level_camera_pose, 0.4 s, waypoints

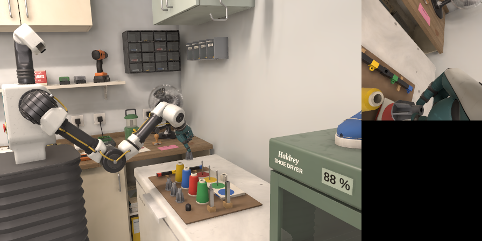R 18 393 1360, 41 91 4, -11 0 99, 3, tips 15 34 124, 16 59 126, 7 44 64, -10 41 57, -21 40 52. Base. Camera 545, -1 19 98, 100 4 0
R504598590541591504489500599003t500500500i500500500m500500500r500500500l500500500 B500500500

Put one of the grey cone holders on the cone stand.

R519601595542591505489500599000t501508498i501492498m500500499r500502499
